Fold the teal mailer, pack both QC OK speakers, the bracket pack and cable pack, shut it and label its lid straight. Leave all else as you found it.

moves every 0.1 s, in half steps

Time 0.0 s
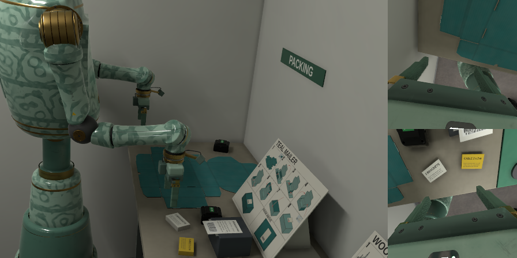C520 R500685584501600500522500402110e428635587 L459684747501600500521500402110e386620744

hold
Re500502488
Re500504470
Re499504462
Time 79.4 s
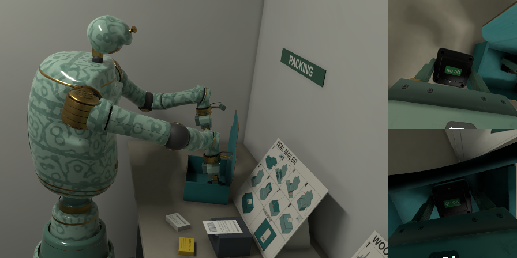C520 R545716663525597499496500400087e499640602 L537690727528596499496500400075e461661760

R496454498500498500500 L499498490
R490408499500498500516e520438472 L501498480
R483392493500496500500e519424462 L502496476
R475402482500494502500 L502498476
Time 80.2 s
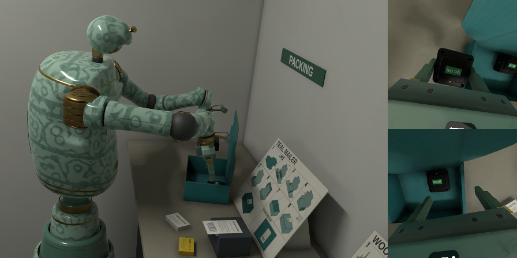C520 R534692648523597502513499401103e503622577 L538690716528596499496500400075e466663755

R443504404498474506500 L513498401e550512438
R443504404498476506500 L515500399e549512432
R443504404496476506500 L515504401e545510432
R445504404496474506500 L513516409e535512433
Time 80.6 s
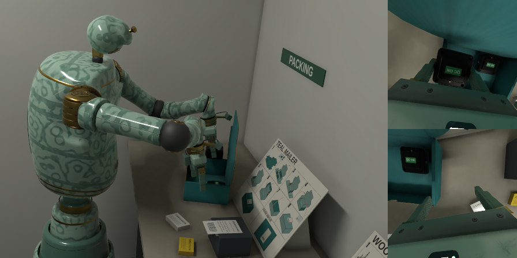C520 R523693627519598505531499405103e498622555 L541691694528596499496500400075e477665741

R445504404498474506500 L512548441e508526447
R443504404498476506500 L512580475
R443504406498476506500 L512594495
R447504412498476506500 L510590501
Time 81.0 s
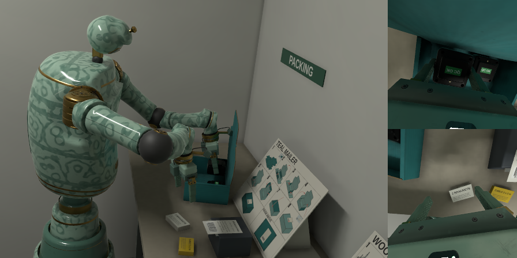C520 R512694607514599508548500412103e485623534 L545706686527596499496500400075e476671732

R466502444498484504500 L504564502
R486500479 L500538504500500500511
L498518506
hold
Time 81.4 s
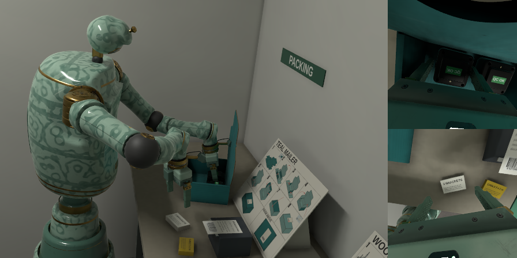C520 R507695599512599508554500416103e479623528 L545716686527596499496500400086e474674731

hold
hold
hold
hold
R502540500 L494458500500500498500
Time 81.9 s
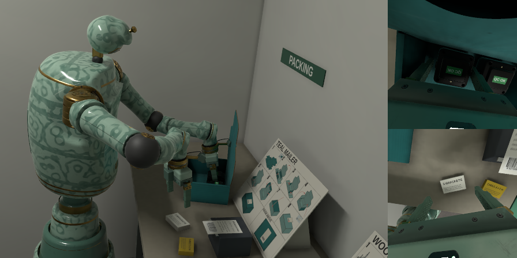C520 R507695599512599508554500416103e479623528 L545716686527596499496500400086e474674731

R504582498 L490416501500502496500
R504594500500498500500 L488402501500502496500
R504586500 L488402501500502496497
R504566502 L493406513497504492496
